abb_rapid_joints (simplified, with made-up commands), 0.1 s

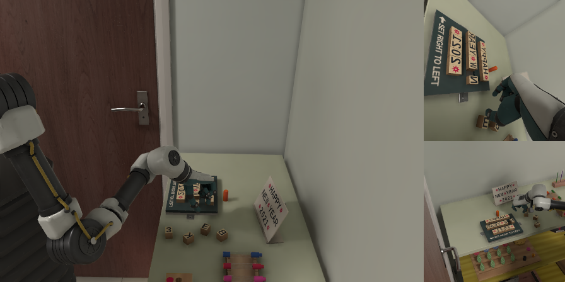R joints -5 25 108 -3 -70 15, 411 -420 888, -6 -32 -95, 98 -20 1, 19, tips 15 23 124, 15 71 125, 6 44 74, -10 40 66, -22 40 59. Torso joints 426. Base. Camera -385 -855 1583, 79 41 -46, 47 -88 2
MoveAbsJ [-5.1,25.1,108.2,-2.7,-70.4,15.3], v10, fine, tool0;
g_MoveTo 19.4;
Set_thumb [14.9,23.0,124.1];
Set_index [14.9,71.2,125.3];
Set_middle [6.4,43.6,74.3];
Set_ring [-9.8,40.3,65.8];
Set_little [-21.8,39.6,59.2];
Set_torso [425.5];
Set_base [0.0,0.0,0.0];

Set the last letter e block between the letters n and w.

MoveAbsJ [-15.9,35.4,112.6,2.5,-61.6,14.0], v500, fine, tool0;
Set_thumb [15.0,22.9,124.1];
Set_index [14.9,70.0,125.2];
Set_middle [6.3,43.7,74.6];
Set_ring [-9.8,40.8,65.3];
Set_little [-21.6,39.6,59.3];
